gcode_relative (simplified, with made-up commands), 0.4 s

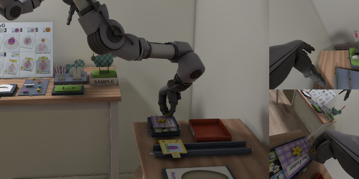R 420 -359 52, 1 -1 -100, 17 99 -1, 13, tips 15 34 124, 22 61 125, 5 61 125, -12 42 56, -28 40 51. L 593 424 282, 0 0 -100, -100 0 0, 96, tips 15 12 123, 26 -105 124, 5 -106 125, -16 -106 122, -40 -102 103. Base. Camera -656 -1325 609, 65 69 -31, 73 -68 0

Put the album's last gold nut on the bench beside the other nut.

T1 G91 G1 X1.2 Y-0.1 Z0.6 A0.3 B0.3 C26.5 S0.0
